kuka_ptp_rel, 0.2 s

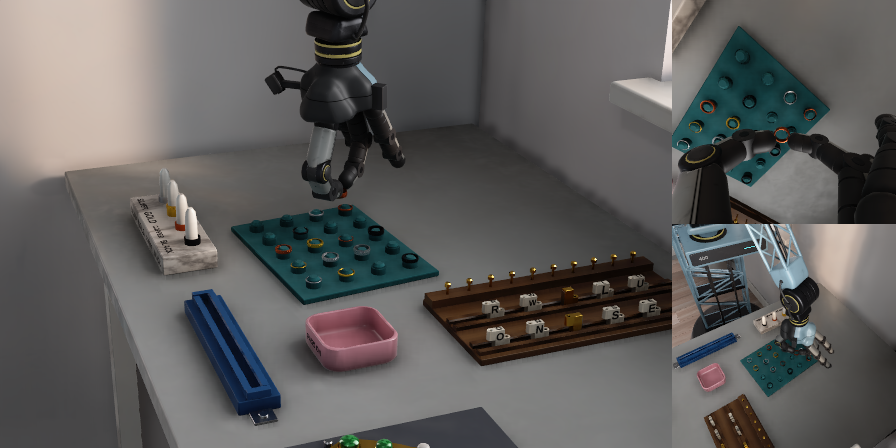R joints 1 39 17 110 -18 31 -23, 674 137 844, 3 3 -100, 63 78 4, 13, tips 0 -22 158, 30 118 162, 0 15 160, -30 116 165. Torso joints 484. Base. Camera 376 -1213 1390, 19 90 -40, 98 -21 0

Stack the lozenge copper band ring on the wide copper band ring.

PTP_REL {A1 -0.42, A2 -2.85, A3 -0.15, A4 5.26, A5 0.07, A6 -2.53, A7 1.12}
GRIP(9.2)
SET_thumb({thumb_x 0.0, thumb_y 1.6, thumb_z -0.6})
SET_index({index_x 0.0, index_y -0.2, index_z 1.2})
SET_ring({ring_x 0.0, ring_y -0.9, ring_z 1.2})
